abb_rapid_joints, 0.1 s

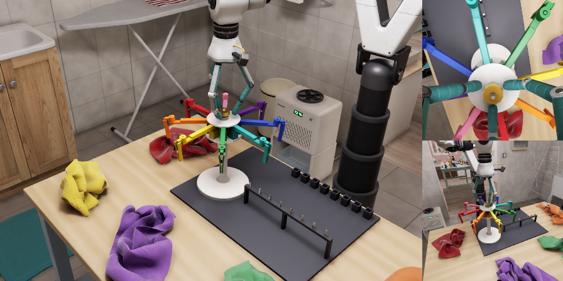R joints 113 39 -118 110 102 -72 112, 555 -162 248, 0 0 -100, 68 -73 0, 37, tips 0 -25 199, 22 12 199, -21 12 199. Torso joints 487. Base. Camera 1308 514 803, -61 -58 -54, -69 72 0
MoveAbsJ [112.8,39.1,-118.3,110.4,101.9,-72.0,112.2], vmax, fine, tool0;
g_MoveTo 36.9;
Set_thumb [0.0,-25.1,199.3];
Set_index [21.7,12.3,198.9];
Set_middle [-21.1,12.4,199.2];
Set_torso [487.4];
Set_base [0.0,0.0,0.0];

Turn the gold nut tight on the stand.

MoveAbsJ [110.9,39.9,-115.9,110.4,100.7,-73.6,78.7], vmax, fine, tool0;
g_MoveTo 37.2;
Set_thumb [0.0,-25.5,199.8];
Set_index [22.0,12.4,199.9];
Set_middle [-21.1,12.3,199.2];
Set_base [0.1,0.0,0.0];
